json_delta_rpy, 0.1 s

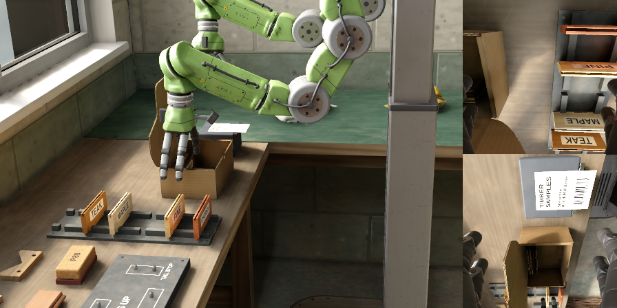R 446 -146 215, 0 25 -97, -100 0 0, 126, tips 18 -74 147, 18 74 147, -18 74 147, -18 -74 147. L 425 263 129, 7 -1 -100, 0 100 -1, 126, tips 18 82 141, 18 -82 142, -18 -83 142, -18 83 142. Base. Camera -35 1810 745, 20 -92 -35, -98 -19 -5

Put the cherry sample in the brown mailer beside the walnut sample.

{"left": {"position": {"x": -10.8, "y": 19.1, "z": -4.2}}}
